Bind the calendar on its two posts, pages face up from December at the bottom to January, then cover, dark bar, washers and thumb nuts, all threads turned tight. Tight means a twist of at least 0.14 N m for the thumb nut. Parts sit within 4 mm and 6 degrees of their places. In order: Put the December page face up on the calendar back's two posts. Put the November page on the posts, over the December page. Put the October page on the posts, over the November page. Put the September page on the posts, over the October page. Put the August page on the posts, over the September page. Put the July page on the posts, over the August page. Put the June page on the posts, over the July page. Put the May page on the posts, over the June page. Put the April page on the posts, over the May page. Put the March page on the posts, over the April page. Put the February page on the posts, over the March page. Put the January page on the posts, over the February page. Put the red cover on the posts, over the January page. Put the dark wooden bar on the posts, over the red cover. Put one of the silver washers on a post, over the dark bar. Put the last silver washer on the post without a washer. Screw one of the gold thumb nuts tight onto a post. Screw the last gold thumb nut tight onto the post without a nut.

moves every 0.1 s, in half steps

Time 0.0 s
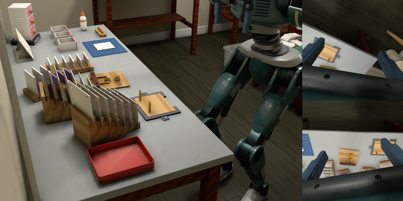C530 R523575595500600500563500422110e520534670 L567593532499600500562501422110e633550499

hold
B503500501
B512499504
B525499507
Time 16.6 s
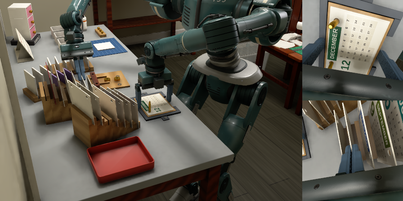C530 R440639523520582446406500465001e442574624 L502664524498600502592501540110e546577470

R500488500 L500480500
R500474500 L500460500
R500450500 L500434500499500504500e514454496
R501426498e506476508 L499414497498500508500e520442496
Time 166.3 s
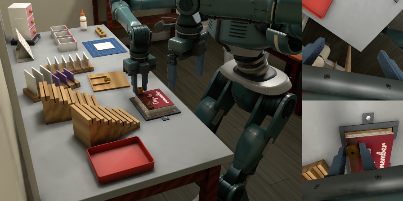C530 R490654530500600500583500556033e469593602 L524609463500600499567501574110e593554436

R497502501500404500500
R500498500500386500500
R499500502503384499500
R500500500503384499500
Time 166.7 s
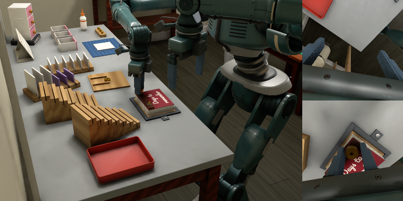C530 R490654530500600500517500599031e469594603 L524609463500600499567501574110e594554436

R501500498501384498500
R501498498500384500500
R500500500500384500500e498486499
R500500500501382498500
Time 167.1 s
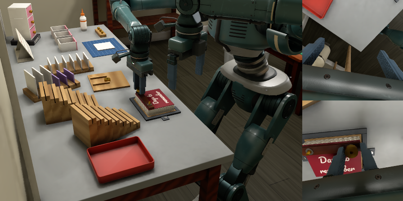C530 R490654530500600500439500579031e469592603 L524609463500600499567501574110e593554436

R500500500501382498500
R500498500501382498500
R500500500500382500500
R500500500500384500500
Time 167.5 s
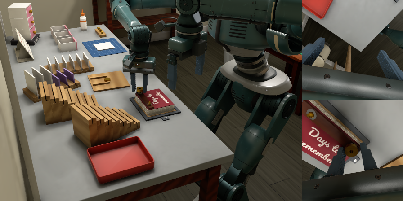C530 R490654530500600500400500507031e469591603 L524609463500600499567501574110e593554436

R500500500502384501500e499488497
R500498500503384499500
R500498500501384498500
R500500500501382498500
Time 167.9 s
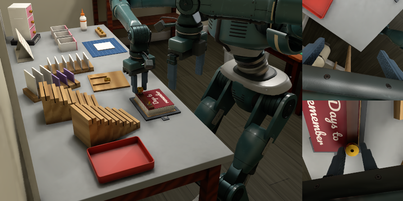C530 R490654530500600500428500431031e469589602 L524609463500600499567501574110e593554436

R500500500500382500500
R501500498500384500500e499488496
R501500498501384498500
R500500500503384499500
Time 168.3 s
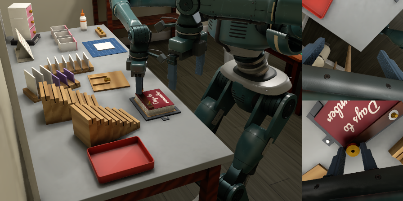C530 R491654530500600500503500400031e468587602 L524609463500600499567501574110e594554436

R500498500502382501500
R500498500500382500500
R500500500501382498500
R500500500503384499500
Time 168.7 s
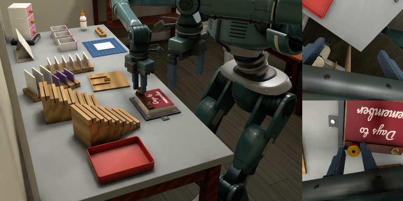C530 R490654530500600500576500435031e468587602 L524609463500600499567501574110e594554436

R500500500502382501500e499488496
R500500500500382500500
R500500500501404498500
R500500500501448498500
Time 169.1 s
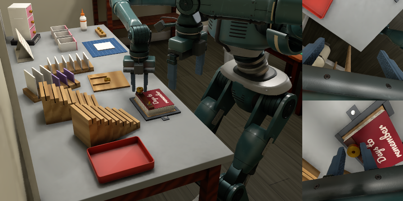C530 R490653530500600500600500503031e468585601 L524609463500600499567501574110e593554436

hold
hold
R500500500500500500483
hold
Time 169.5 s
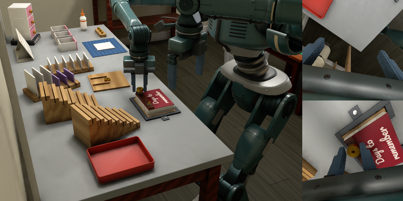C530 R491653530501600500600499505026e468585601 L524609463500600499567501574110e593554436

hold
hold
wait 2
R498500499499548502500
R498500499499594502500
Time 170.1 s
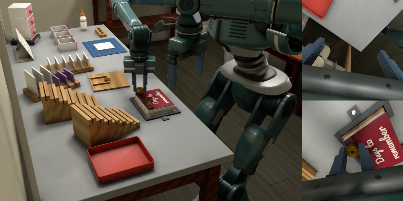C530 R491653530501600500600499503025e468586601 L524609463500600499567501574110e593554436

R496500501499616502500
R496500501499618502500e501500498
R496500501499618502500
R496500499499618502500
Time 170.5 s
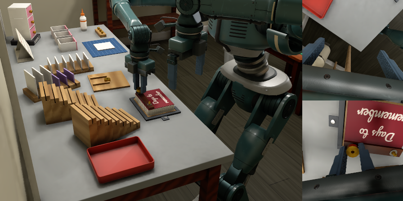C530 R491653530501600500564500423025e468586601 L524609463500600499567501574110e594554436

R496500501499620502500
R496500501499620502500
R496500501499618502500e501500498
R496500501499618502500
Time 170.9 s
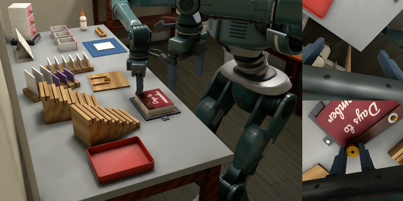C530 R491654530501600500495500400025e468588602 L524609463500600499567501574110e594554436

R496500501501618503500
R496500501499618502500
R496500501499616502500
R497500501499618502500
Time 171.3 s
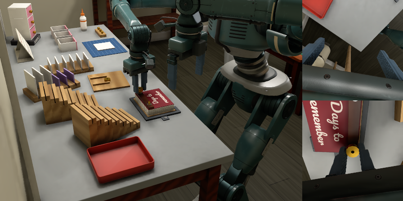C530 R491654530501600500417501445025e468589602 L524609463500600499567501574110e594554436

R498500499499618502500
R497500501499618502500e501500496
R497500501499618502500
R497500501501618503500
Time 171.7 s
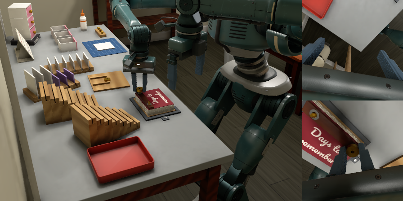C530 R491654530501600499403501525025e469590602 L524609463500600499567501574110e594554436

R498502499501616503500
R500502500499616502500
R500500500499618502500
R500500500499618502500
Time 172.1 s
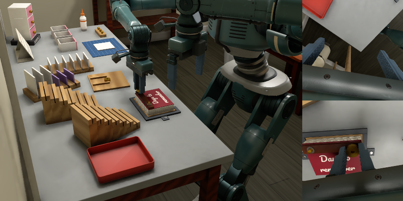C530 R490654530500600500454500589025e469593603 L524609463500600499567501574110e594554436

R500502500499616502500e501502496
R500502500499618502500
R500502500499616502500
R500502500500616500500
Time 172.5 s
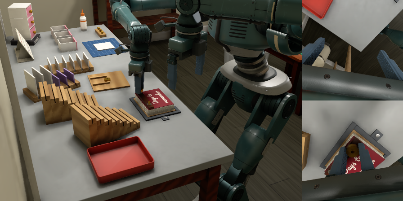C530 R490654530500600500535500594025e469594603 L524609463500600499567501574110e593554436

R501502498497618501500
R501502498497602501510
R499502497500524500506
R499500497501440498500
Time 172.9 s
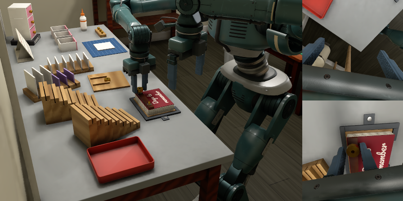C530 R490654530500600500581500559031e469596603 L524609463500600499567501574110e594554436

R500500500501392498500
R502500501500384500500
R500500500500382500500
R500498500501384498500
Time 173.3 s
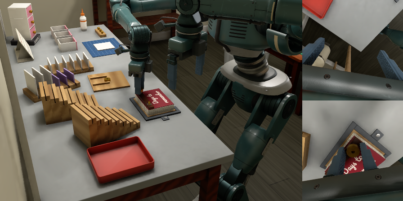C530 R490654530500600500515500599031e469595603 L524609463500600499567501574110e594554436

R500500500501382498500
R500500500500382500500e499484497
R500500500500382500500
R500498500500382500500
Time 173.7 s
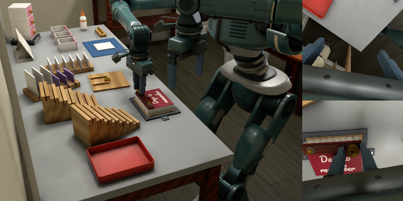C530 R490654530500600500436500577031e469592602 L524608463500600499567501574110e593554436

R500500500503384499500
R500500500503384499500
R500500500501384498500
R500500500501384498500
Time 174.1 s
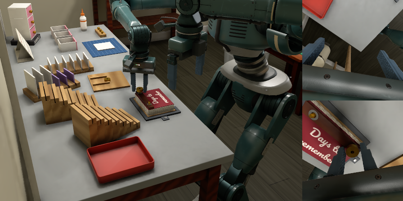C530 R490654530500600500401500515031e469591602 L524609463500600499567501574110e593554436

R500500500500384500500e499486497
R500500500500382500500
R500500500501382498500
R500500500501384498500
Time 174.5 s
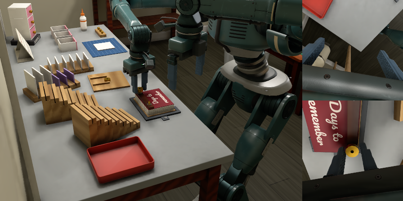C530 R490654530500600500429500429031e468590602 L524609463500600499567501574110e594554436

R500500500501382498500
R500498500500382500500
R500500500502384501500e499488496
R500500500502384501500
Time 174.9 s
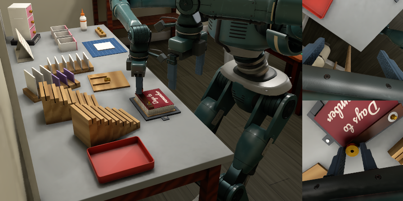C530 R490654530500600500495500400031e468588602 L524609463500600499567501574110e593554436

R500500500501384498500
R500500500501384498500
R500500500501384498500
R500500500502382501500
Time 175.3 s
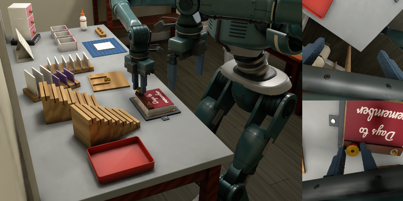C530 R491654530500600500577500437031e468587602 L524609463500600499567501574110e593554436

R500500500502384501500
R500500500500390500500e499486496
R500500500501428498500
hold
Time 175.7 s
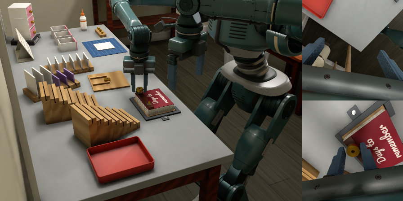C530 R490654530500600500600500503031e468585601 L524609463500600499567501574110e594555436

R500498500500496500500
R500500500500500500483
hold
hold
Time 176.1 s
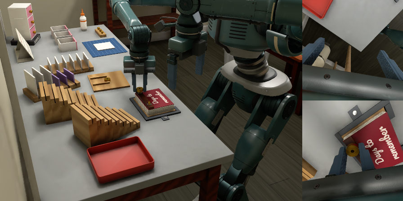C530 R491654530500600500600500505025e468585601 L524609463500600499567501574110e594555436

hold
hold
hold
R498500499499546502500
R498500499499592502500
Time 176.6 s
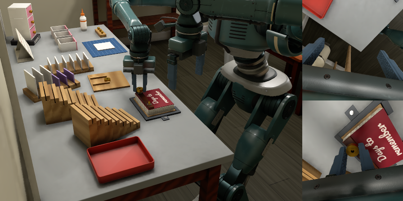C530 R491654530500600500599500484025e468586601 L524609463500600499567501574110e594555436

R498502499499616502500
R498502499499618502500
R498502499499618502500e499502502
R498502499499618502500
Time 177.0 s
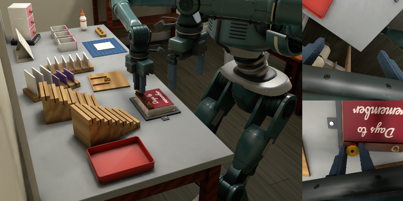C530 R491654530501600500554500416025e468587602 L524609464500600499567501574110e594555436

R498502499499618502500
R498502499499616502500
R498502499499616502500e500500500
R499502497499616502500
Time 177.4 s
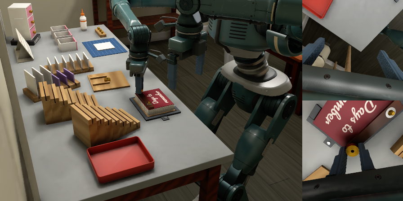C530 R491654530501600500474501403025e468588602 L524608464500600499567501574110e594555436

R499502497499618502500
R499502497497618501500
R499502497497618503500
R499502497499618504500e499504502
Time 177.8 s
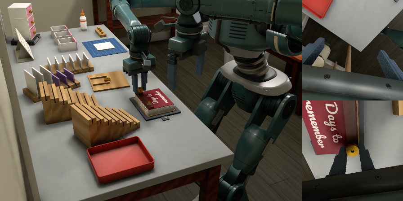C530 R491654530500600500411500455025e468589602 L524609464500600499567501574110e594554436

R499502497499616502500
R499502497497616501500
R499502497497618503500e500502500
R499502497499616504500
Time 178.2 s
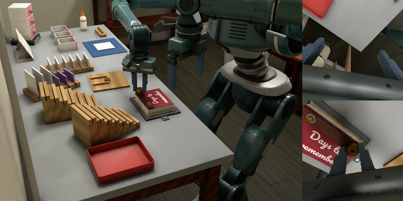C530 R491654530500600500406500535025e469590602 L524609464500600499567501574110e594555436

R499502497499616502500
R499502497499618502500
R498502499499618502500
R498502499497618501500
